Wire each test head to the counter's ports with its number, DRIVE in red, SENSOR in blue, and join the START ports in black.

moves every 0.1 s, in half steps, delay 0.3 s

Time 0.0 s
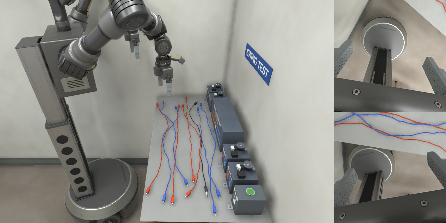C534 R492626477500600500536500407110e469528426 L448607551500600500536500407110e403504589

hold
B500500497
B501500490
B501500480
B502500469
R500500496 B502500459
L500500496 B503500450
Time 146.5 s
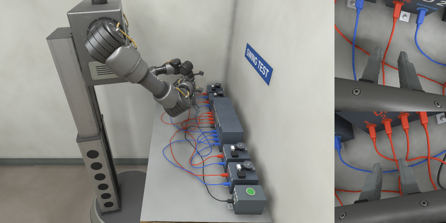C534 R541686521550586510498513401026e505623442 L542686563534594498497499400026e453641559

hold
hold
hold
hold
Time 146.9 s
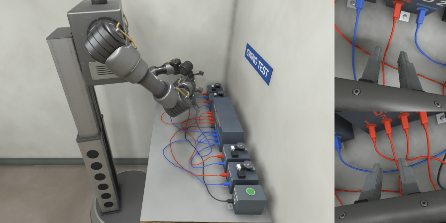C534 R541686521550586510498513401026e505623442 L542686563534594498497499400026e453641559

done
